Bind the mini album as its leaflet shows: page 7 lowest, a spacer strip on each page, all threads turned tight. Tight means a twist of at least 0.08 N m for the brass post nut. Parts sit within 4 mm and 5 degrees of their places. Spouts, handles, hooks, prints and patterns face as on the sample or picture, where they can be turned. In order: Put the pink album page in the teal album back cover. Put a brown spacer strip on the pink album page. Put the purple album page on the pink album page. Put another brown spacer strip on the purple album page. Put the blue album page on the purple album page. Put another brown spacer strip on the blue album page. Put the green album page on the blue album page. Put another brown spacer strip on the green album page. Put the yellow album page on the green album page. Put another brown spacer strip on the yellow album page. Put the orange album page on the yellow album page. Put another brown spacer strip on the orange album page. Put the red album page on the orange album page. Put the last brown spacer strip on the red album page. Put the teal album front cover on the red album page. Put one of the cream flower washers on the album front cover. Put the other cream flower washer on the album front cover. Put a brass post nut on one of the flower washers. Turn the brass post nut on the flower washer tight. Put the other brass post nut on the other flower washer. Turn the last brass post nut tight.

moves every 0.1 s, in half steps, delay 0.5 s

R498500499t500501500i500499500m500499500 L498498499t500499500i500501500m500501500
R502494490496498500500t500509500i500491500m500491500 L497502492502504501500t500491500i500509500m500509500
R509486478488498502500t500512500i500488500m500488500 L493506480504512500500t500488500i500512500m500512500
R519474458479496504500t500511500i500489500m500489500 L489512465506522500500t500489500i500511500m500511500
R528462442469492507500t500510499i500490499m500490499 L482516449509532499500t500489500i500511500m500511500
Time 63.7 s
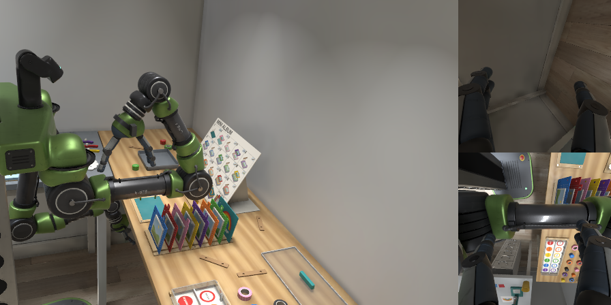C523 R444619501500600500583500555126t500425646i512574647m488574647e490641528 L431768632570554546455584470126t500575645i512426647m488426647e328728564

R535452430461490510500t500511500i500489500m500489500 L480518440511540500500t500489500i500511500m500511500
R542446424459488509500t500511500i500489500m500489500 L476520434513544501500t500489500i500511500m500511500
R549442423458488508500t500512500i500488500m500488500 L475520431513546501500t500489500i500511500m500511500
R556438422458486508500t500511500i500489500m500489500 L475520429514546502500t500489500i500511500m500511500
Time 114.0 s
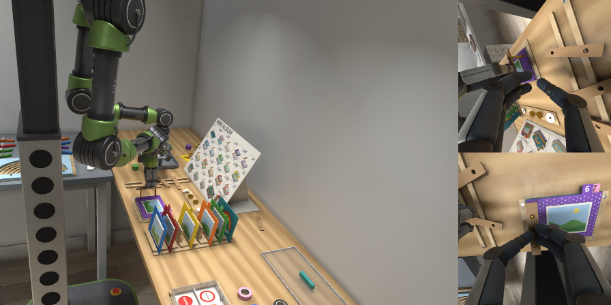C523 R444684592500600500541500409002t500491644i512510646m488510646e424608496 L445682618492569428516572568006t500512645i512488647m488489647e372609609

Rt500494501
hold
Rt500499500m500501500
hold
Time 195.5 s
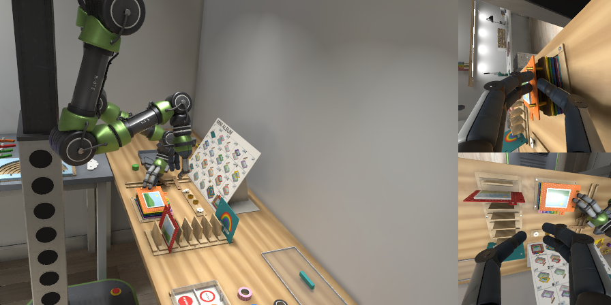C523 R476643548491597524447475581025t500478646i512520647m488520647e408605495 L443688595478540411501592540005t500512644i512490646m488490646e383610614

L508482532534518482500
L511492535534522480500t500501500
L513498536533524477500
L513500538533524477500
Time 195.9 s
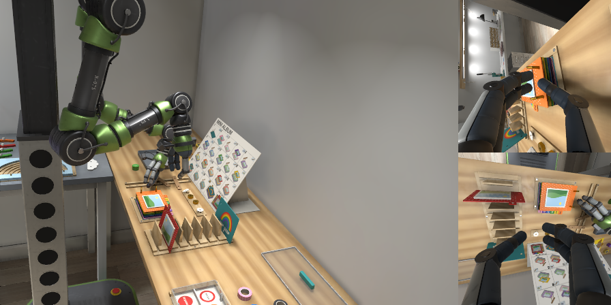C523 R476643548491597524447475581025t500478646i512520647m488521647e408605495 L443685599479547415503588548009t500514645i512488646m488488646e380610613

L511500537533524477500
L513500538535524478500
L511502537535524478500
L511502537535522478500
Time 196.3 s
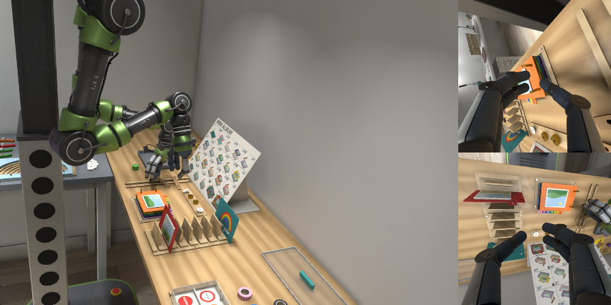C523 R476643548491597524447475581025t500478646i512520647m488520647e408605495 L445682605476565428518576563015t500517645i512484646m488484646e375610612

L511502537533522477500
L511502537533524477500
L511502537533524477500
L511502535535524478500
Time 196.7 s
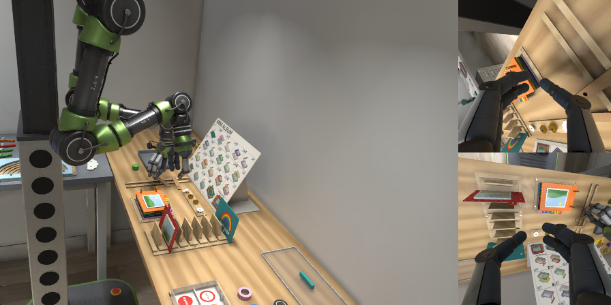C523 R476643548491597524447475581025t500478646i512520647m488521647e408605495 L447683612477581446536559572016t500517645i512484646m488484646e371609612

L511502535535522478500
L511502537533522477500
L509508536533522479500
L508514532530522480500
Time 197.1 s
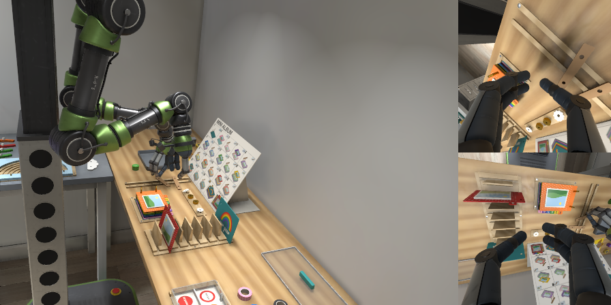C523 R476643548491597524447475581025t500478646i512520647m488521647e408605495 L449684619482592466553538576016t500517645i512484646m488484646e367608612

L506526522523516486500
L503536514513510490500
L502528505
L501516503
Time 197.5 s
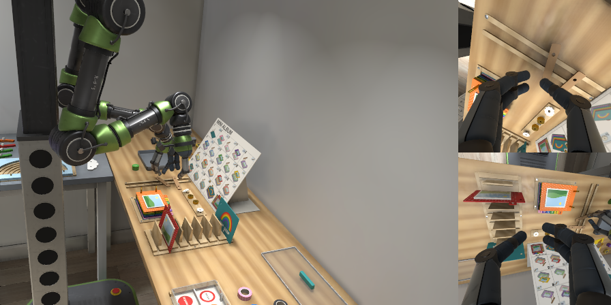C523 R476643548491597524447475581025t500478646i512520647m488520647e408605495 L451684626492599487567515573016t500517645i512484646m488484646e361607613

hold
hold
hold
L498514499
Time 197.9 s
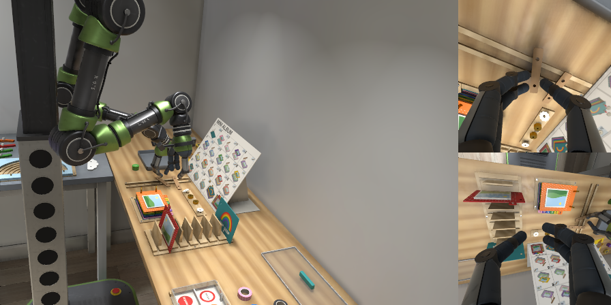C523 R476643548491597524447475581025t500478646i512520647m488520647e408605495 L453689630499600500574501568016t500517645i512484646m488484646e358606614

L498526499500498500500
L498532499
L500528500
L498518499
hold
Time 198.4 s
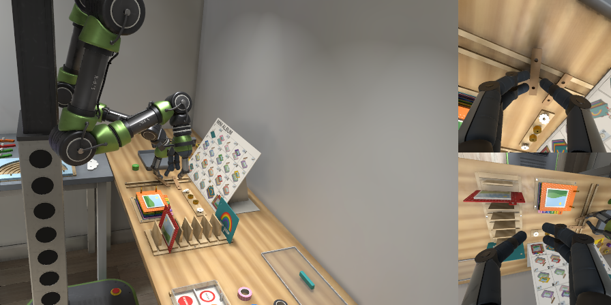C523 R476643548491597524447475581025t500478646i512520647m488520647e408605495 L453691630500600500574500567016t500517645i512484646m488484646e359606614

hold
Lt500496500i500503500m500504500
Li500504500
L500500500t500495500m500504500
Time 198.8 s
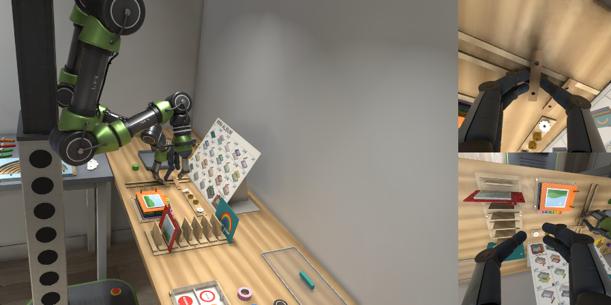C523 R476643548491597524447475581025t500478646i512520647m488521647e408605495 L453695630500600500573500568016t500517645i512484646m488484646e360607614

Lt500495500i500504500m500505500
Lt500501500i500504500m500499500
Lt500498499i500501499m500502499
Lt500495497i500503498m500504498
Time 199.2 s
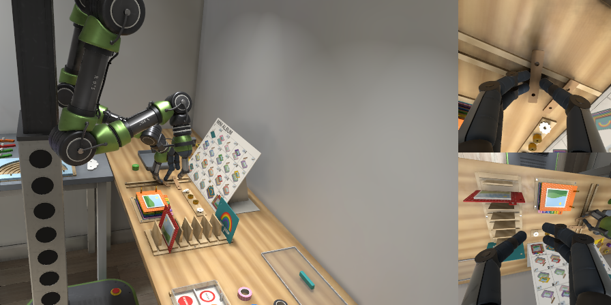C523 R476643548491597524447475581025t500478646i512520647m488520647e408605495 L453696630500600500573500568011t500515645i512486646m488487646e361607614

hold
Lt500495498i500503499m500504499
Lt500496499
Li500503499m500504499
Lt500495498i500504499
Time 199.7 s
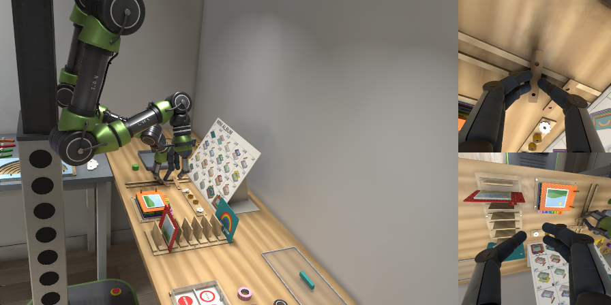C523 R476643548491597524447475581025t500478646i512520647m488521647e408605495 L453696630500600500573500568009t500514646i512488647m488488647e361607614

Lt500494497m500505498
L498496499t500493497i500505498
L498484499m500506498
L498464499
L498442499
L499434493498490499500
